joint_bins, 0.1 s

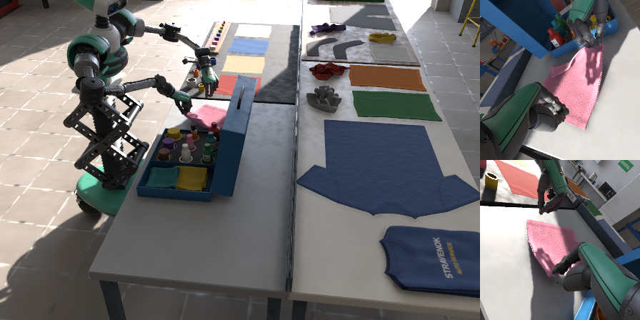R joints 87 70 -96 126 53 -45 40, 466 -163 877, 6 4 -100, 87 49 7, 0, tips 14 40 125, 22 51 126, 8 52 126, -10 43 56, -22 42 51. L joints 77 37 -78 91 80 -51 -10, 549 27 875, 2 -4 -100, -50 87 -4, 0, tips 14 -46 122, 25 -49 126, 4 -50 125, -10 -41 62, -22 -40 56. Torso joints 239. Base. Camera 992 -2096 2002, -10 81 -58, 99 13 0

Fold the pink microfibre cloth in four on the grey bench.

128 128 128 128 128 128 128 0 128 128 128 128 128 128 128 128 128 128 128 128 128 128 128 127 126 128 125 130 127 125 25 128 138 130 129 120 130 128 119 130 129 128 130 128 129 129 128 128 128 128
